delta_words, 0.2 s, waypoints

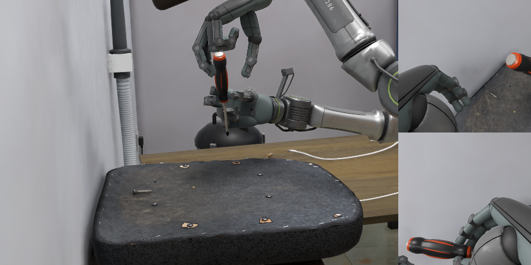R 45 260 1431, -32 -28 -91, -94 1 33, 15, tips 18 40 147, 28 73 149, 7 72 149, -12 51 66, -26 50 61. L 49 178 1266, -8 99 -13, 99 7 -9, 48, tips 18 -23 148, 28 -89 149, 7 -88 149, -12 -47 78, -26 -46 71. Camera 672, -1 23 97, 100 4 0

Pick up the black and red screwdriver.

R right 1 up 1 tipnear 1 close 14t502521492i498489496m500490496r500500500l501499500 L left 11 up 5 away 52 tipnear 1 tipleft 1 close 1t500500500i500500501m500500500r500500500l501499501
